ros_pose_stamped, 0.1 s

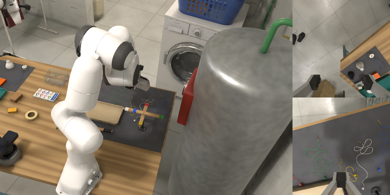R 575 -411 106, 20 -3 -98, -16 -99 0, 0. L 722 419 227, 6 -2 -100, -62 -79 -2, 80. Camera -525 -776 1218, 68 17 -72, 32 -95 7
right_pose: {position: {x: 0.5748, y: -0.4112, z: 0.1059}, orientation: {x: 0.991, y: -0.080, z: 0.104, w: 0.007}}
right_gripper: {position: 0.0000}
left_pose: {position: {x: 0.7219, y: 0.4193, z: 0.2266}, orientation: {x: 0.945, y: -0.326, z: 0.031, w: 0.001}}
left_gripper: {position: 0.0800}

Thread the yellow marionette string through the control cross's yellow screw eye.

right_pose: {position: {x: 0.5560, y: -0.4077, z: 0.1140}, orientation: {x: 0.986, y: -0.137, z: 0.095, w: 0.011}}
left_pose: {position: {x: 0.7221, y: 0.4191, z: 0.2267}, orientation: {x: 0.945, y: -0.326, z: 0.031, w: 0.001}}
